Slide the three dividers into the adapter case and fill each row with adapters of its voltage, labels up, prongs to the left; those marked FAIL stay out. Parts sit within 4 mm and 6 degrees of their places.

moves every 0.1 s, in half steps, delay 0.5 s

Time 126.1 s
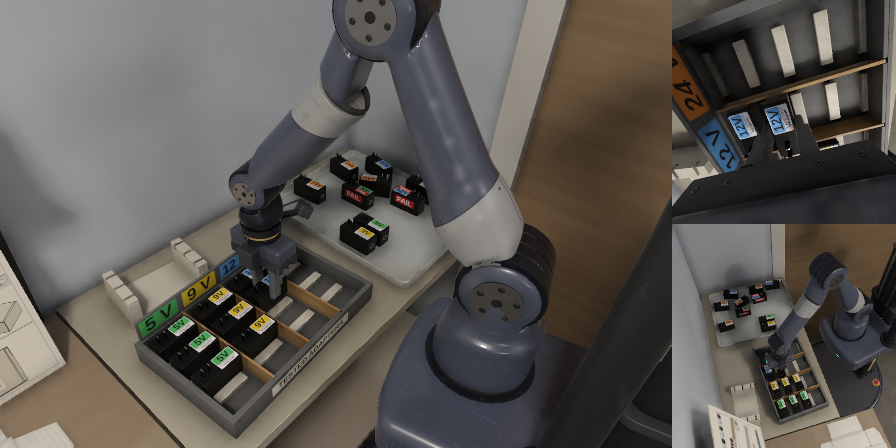C538 R474668410500600500580500440031e515537390

hold
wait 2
R501500498500500500510
R501500498500500500507
hold
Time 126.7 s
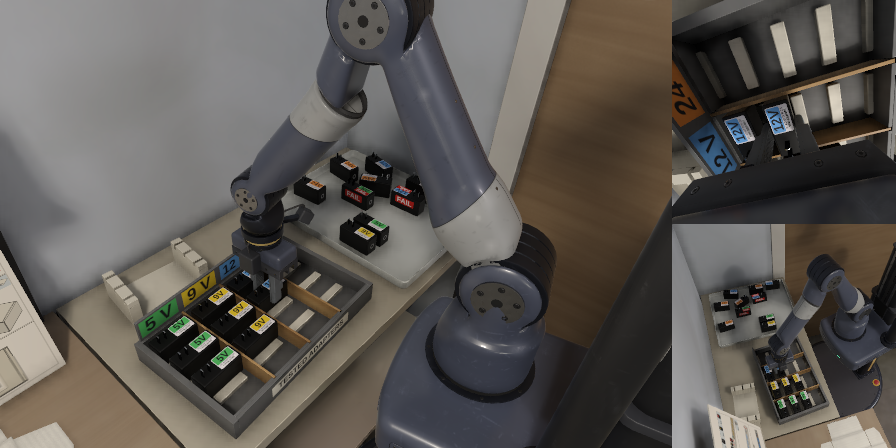C538 R474670410499600500580500440031e514538391

R502498501
R502492501
R502476501
R505454503501496498500
R515430510501490498500
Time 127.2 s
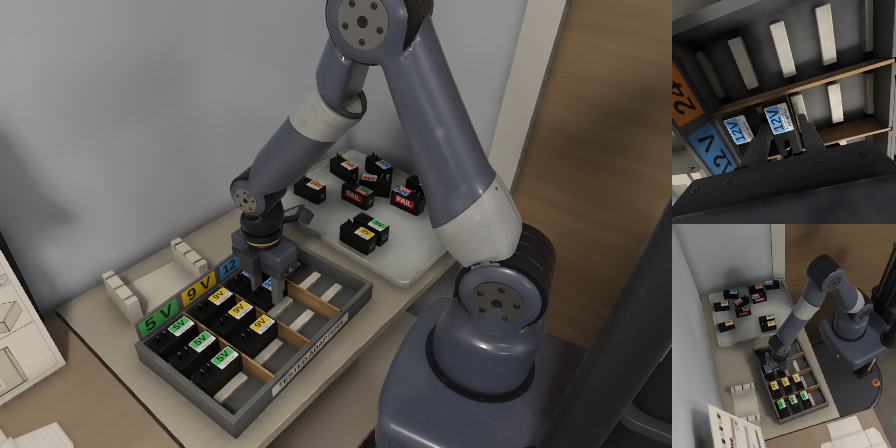C538 R474670410500600500580500440039e513538391

R531422522500482500500
R559432545499474502500
R583456563500468500504
R592478571500466500500
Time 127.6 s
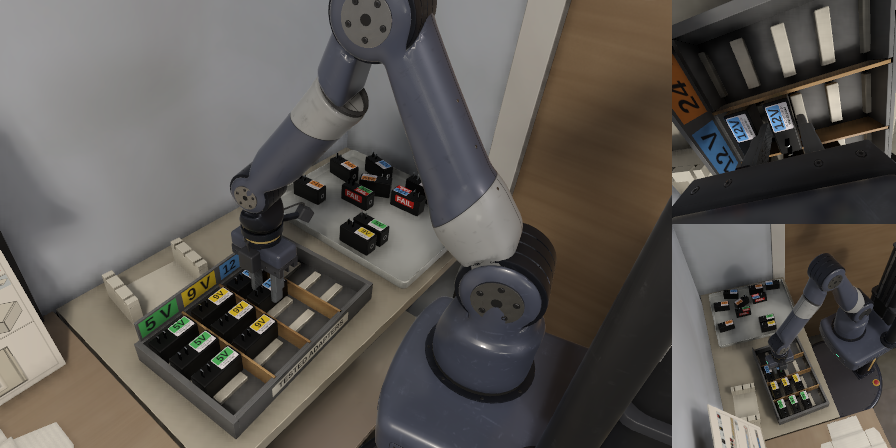C538 R474668410500600500580500440038e515537391

R597492574498464499500
R598498577499464497500
R598500577501464498500
R598500577500464500500
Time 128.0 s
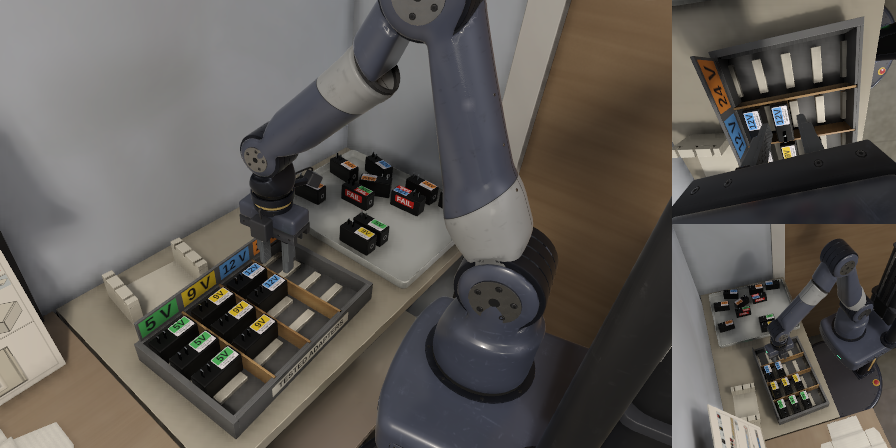C538 R481653415499600500587500451038e529530387

R596502576500466500500
R596502576501466498500
R598502577501464498500
R597500574501464498500
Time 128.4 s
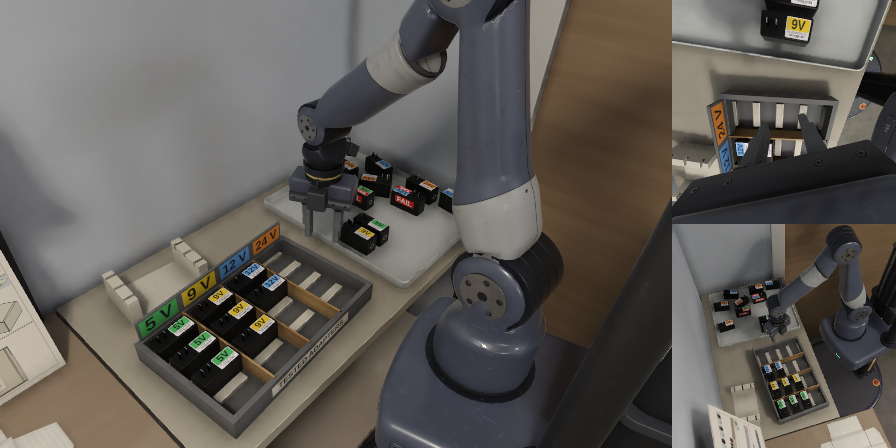C538 R501650431500600499597500475042e539527391

R598500577501464498500
R598502577501464498500
R596502576500466500500
R599502575500464500500
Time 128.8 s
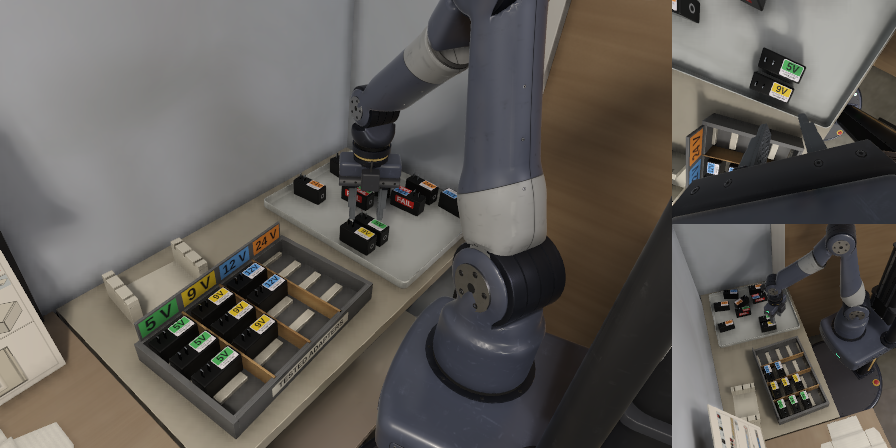C538 R522650447499600499600501501042e546528397

R596502576501464498500
R595506575501466498500
R591516570501466498500
R580532561502468501500
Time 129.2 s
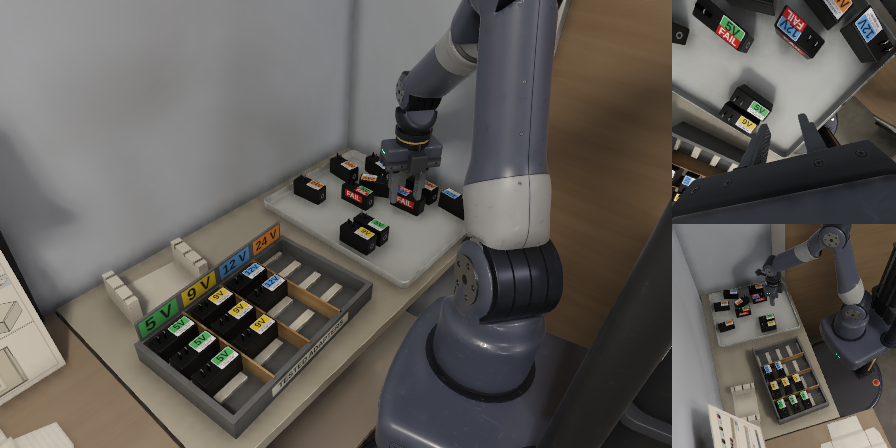C538 R543650463500600500596500528042e553530405

R558544547500474500500
R532546525501484498500
R511538509
R502520501
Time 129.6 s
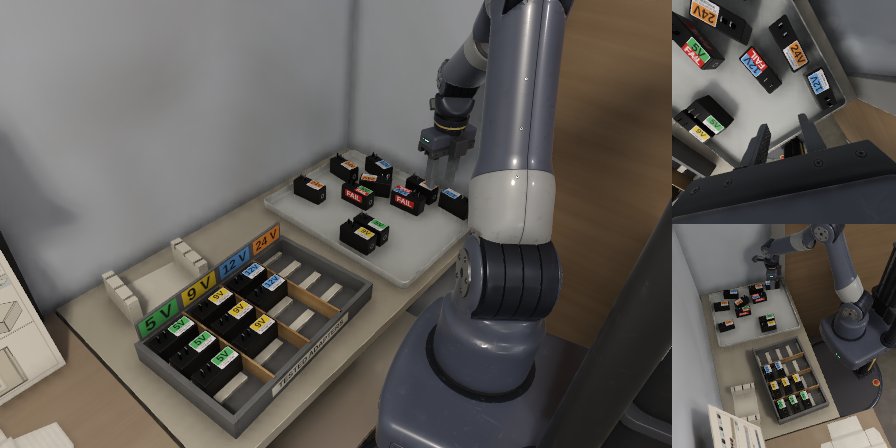C538 R563650479500600499586501552042e561535416

hold
hold
hold
hold
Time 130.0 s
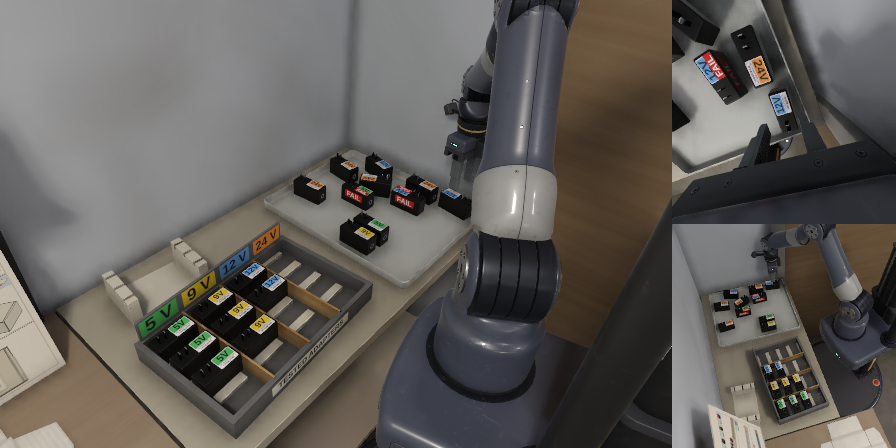C538 R577658488500600499574501567042e568543426

R498498499
hold
hold
R499498497
hold
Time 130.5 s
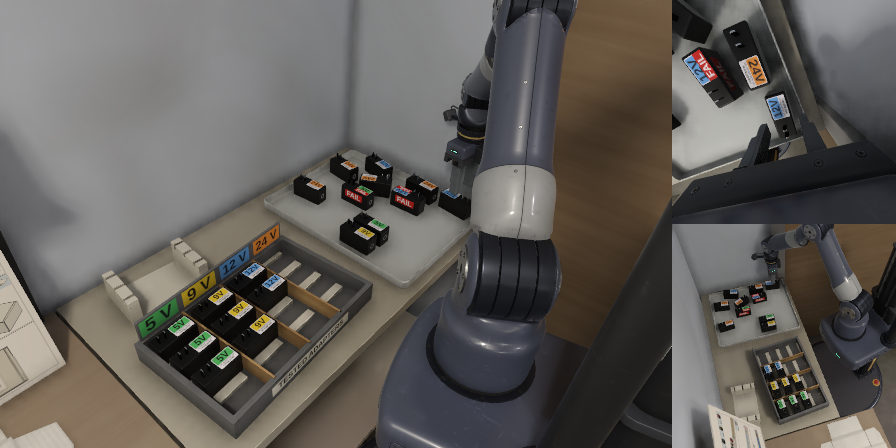C538 R577661489500600500574500567042e568544428

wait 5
R498512499
R496526500
R496536500
R498538499
R500530500
R499520497
hold
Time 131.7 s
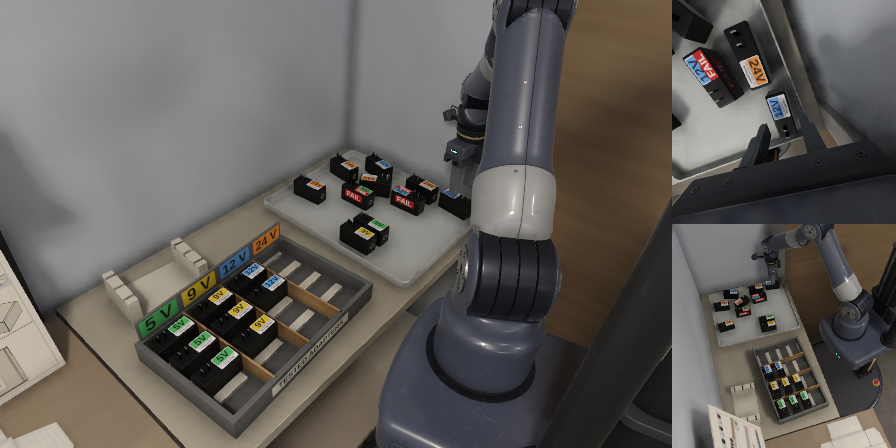C538 R577662488500600500574500567042e568544428

R499502497
hold
R500500500500500500480
hold
